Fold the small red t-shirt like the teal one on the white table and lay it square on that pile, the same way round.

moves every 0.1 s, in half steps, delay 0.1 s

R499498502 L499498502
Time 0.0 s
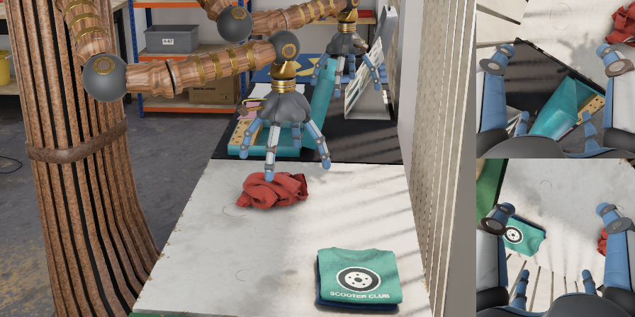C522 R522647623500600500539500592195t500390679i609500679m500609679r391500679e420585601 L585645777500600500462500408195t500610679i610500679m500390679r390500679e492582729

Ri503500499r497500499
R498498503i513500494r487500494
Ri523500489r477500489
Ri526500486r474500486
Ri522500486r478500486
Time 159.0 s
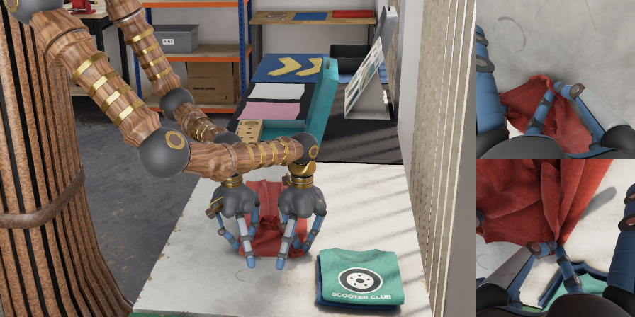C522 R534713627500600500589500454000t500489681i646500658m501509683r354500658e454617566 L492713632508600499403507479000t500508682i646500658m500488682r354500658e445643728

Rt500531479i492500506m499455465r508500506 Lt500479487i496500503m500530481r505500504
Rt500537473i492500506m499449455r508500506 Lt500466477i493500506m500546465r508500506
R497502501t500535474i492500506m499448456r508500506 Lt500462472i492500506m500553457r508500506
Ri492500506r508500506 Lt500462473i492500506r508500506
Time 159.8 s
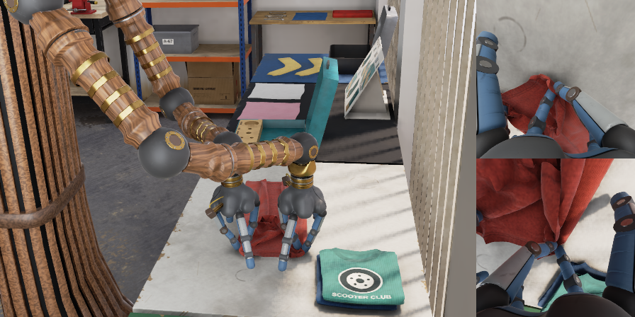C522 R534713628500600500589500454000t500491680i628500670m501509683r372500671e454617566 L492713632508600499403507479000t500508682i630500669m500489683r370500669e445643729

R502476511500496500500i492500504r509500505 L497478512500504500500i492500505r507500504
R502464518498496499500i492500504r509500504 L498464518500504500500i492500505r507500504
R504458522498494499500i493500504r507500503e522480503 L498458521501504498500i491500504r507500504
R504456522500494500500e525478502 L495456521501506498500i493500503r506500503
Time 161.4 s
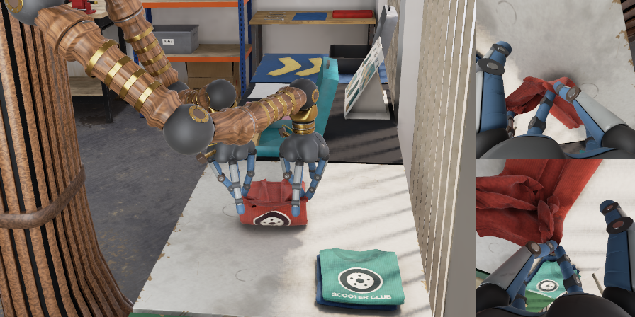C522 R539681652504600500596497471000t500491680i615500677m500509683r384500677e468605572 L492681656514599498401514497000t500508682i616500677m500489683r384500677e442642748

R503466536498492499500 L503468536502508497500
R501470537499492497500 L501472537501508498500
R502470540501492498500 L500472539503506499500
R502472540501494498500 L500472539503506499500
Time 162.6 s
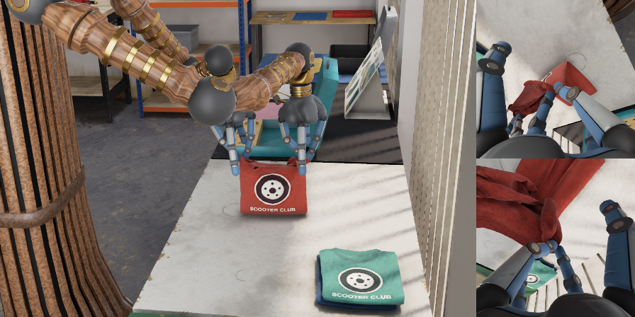C522 R541666674507600499599493485000t500491680i615500677m500509683r384500677e479596587 L494665677518598498402518511000t500508682i616500677m499489683r384500677e452628773

hold
R497498498500500500500
hold
hold
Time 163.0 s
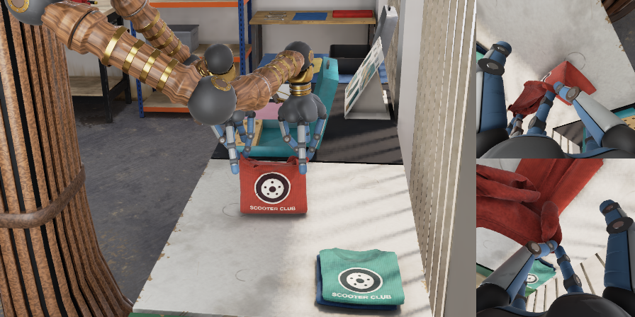C522 R541665674507600499599493485000t500491680i615500677m500509683r384500677e479596587 L494665677517598498402517511000t500508682i616500677m499489683r384500677e452628773

hold
R498498496 L498500496
hold
hold
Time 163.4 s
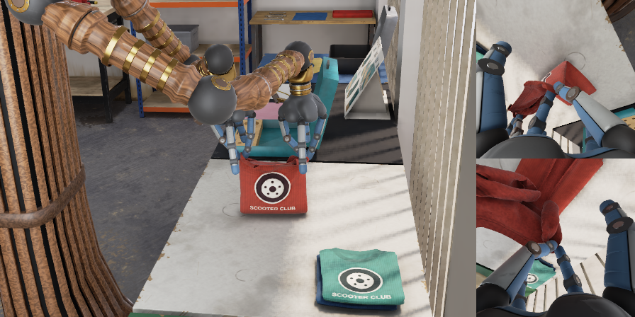C522 R541665674507600499599493485000t500491680i615500677m500509683r384500677e479596587 L494665677517598498402517511000t500508682i616500677m499489683r384500677e452628773

R497498498
hold
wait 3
R498502506500498500500 L497502508500502500500e504490515
R499506516 L499504516e512478529
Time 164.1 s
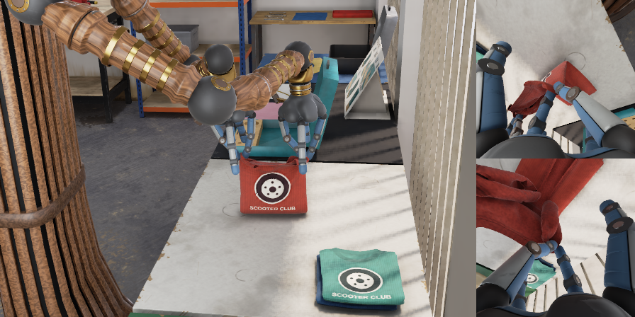C522 R541665674507600499599493485000t500491680i615500677m500509683r384500677e479596587 L494665677517598498402517512000t500508682i616500677m499489683r384500677e453627774

R500508529499496497500 L501508527500504500500e515466546
R501510537498494496500 L501512537501506498500e505468549
R501512542498494496500 L504512541501506498500e490476547
R502512540501494496500 L502512540500506500500e484482542
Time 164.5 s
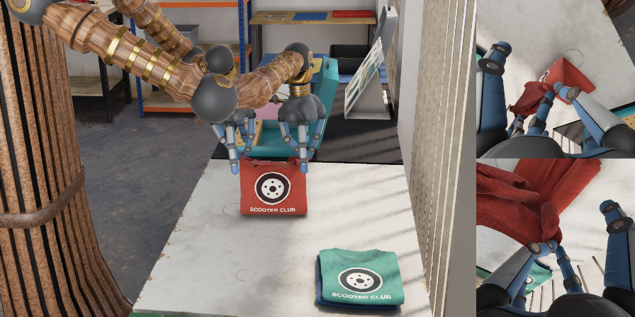C522 R541668681508600498599492489000t500491680i615500677m500509683r384500677e481595594 L495668684518598498403518515000t500508682i616500677m499489683r384500677e453621784

R501512537501494496500 L500512539500506500500
R501512537499494497500e509492540 L501512537501506498500
R503510538499494497500e508490542 L501512537501506498500
R502512540501494496500e505494539 L503514538503506499500
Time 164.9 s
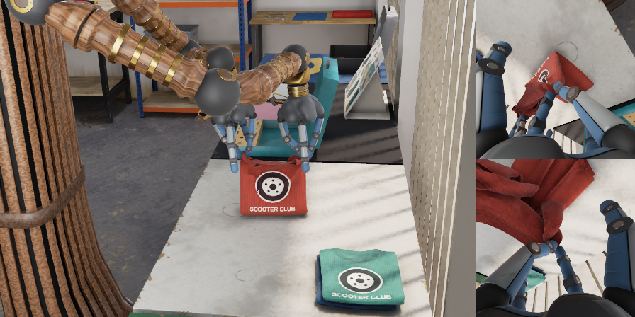C522 R542671691511599498599489494000t500491680i615500677m500509683r384500677e482594602 L496671694519598497404519520000t500508682i616500677m499489683r384500677e448617793

R500518536501494496500 L501518537
R500522532499494497500 L499522533500504500500
R500524532499496497500 L500524532501506498500
R500524532499494497500 L502526530501506498500
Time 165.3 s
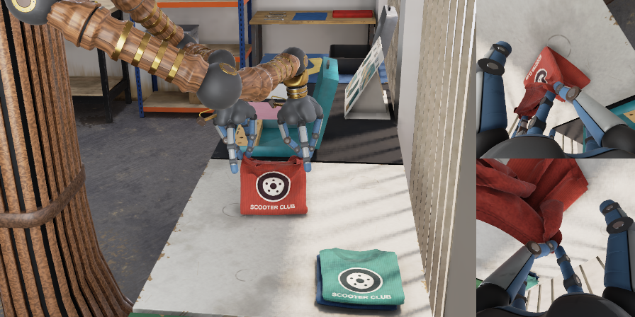C522 R543676698512599498599488498000t500491680i615500677m500509683r384500677e482594610 L496676701519598497405519523000t500508682i616500677m499489683r384500677e443613800

R500526529501494496500 L502528530501506498500e471500519
R501528527501494496500 L500528529501506498500e467502516
R499528531499494497500 L500526529501506498500
R500526529499494497500 L499526531503506499500
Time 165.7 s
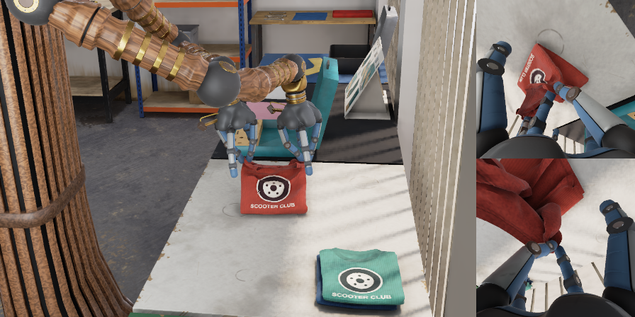C522 R544682705514599498599486502000t500491680i615500677m500509683r384500677e481595618 L497682708520598497406520528000t500508682i616500677m499489683r384500677e437612804

R499528531499494497500 L502528530502506501500
R502526530499494497500 L502528530500506500500
R502526530501494496500 L502528530501506498500
R500526529501494496500 L500528529501506498500
